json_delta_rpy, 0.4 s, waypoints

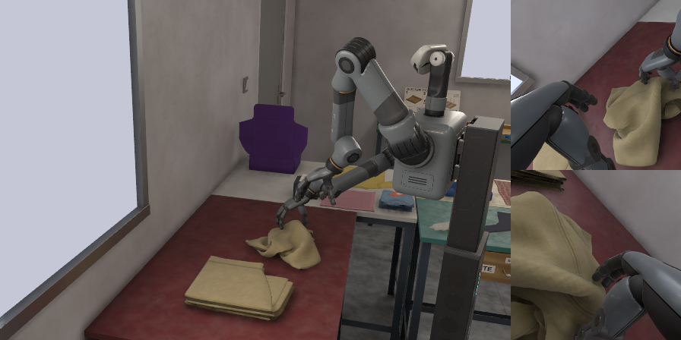R 537 -9 45, 0 0 -100, 83 56 0, 76, tips 17 0 124, 28 92 125, 6 93 125, -17 94 121. L 375 155 249, -1 0 -100, -99 -13 1, 96, tips 17 13 122, 29 -106 123, 6 -107 125, -18 -107 121. Base. Camera -267 1720 911, 47 -82 -32, -86 -50 3

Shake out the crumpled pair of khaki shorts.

{"right": {"position": {"x": 0.0, "y": 0.0, "z": -0.2}, "grip": 0.64, "thumb": {"thumb_x": 0.0, "thumb_y": 6.5, "thumb_z": 0.0}, "index": {"index_x": -0.3, "index_y": -8.3, "index_z": 0.0}, "middle": {"middle_x": 0.0, "middle_y": -8.1, "middle_z": 0.0}, "ring": {"ring_x": 0.3, "ring_y": -8.5, "ring_z": 0.0}}}
